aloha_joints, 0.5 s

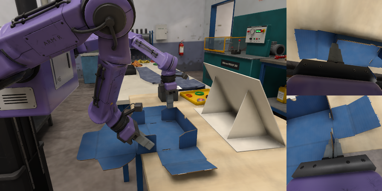R joints 115 12 31 134 -134 -78 -13, 421 -105 41, 71 6 -70, 8 -100 0, 7. L joints 105 31 58 90 -58 -76 -98, 550 145 84, 7 1 -100, 10 -99 0, 0. Torso joints 829. Base. Camera 372 -675 413, 6 95 -31, 100 -7 -4
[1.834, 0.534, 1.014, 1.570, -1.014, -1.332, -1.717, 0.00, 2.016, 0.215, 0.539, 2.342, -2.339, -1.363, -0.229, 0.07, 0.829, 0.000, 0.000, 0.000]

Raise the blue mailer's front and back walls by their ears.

[1.831, 0.533, 1.008, 1.573, -1.016, -1.326, -1.717, 0.03, 2.262, 0.148, 0.507, 2.129, -1.681, -0.602, -1.152, 0.04, 0.828, 0.000, 0.000, 0.000]
